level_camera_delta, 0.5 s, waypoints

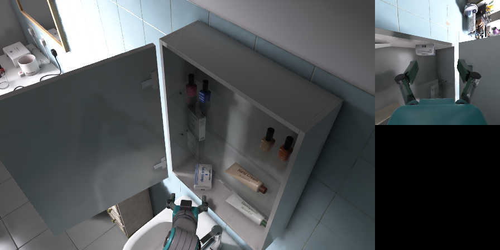R -9 929 544, 8 50 86, -100 0 9, 86. Camera 2203, -1 73 68, 100 1 0

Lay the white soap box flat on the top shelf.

R544529526487500501490
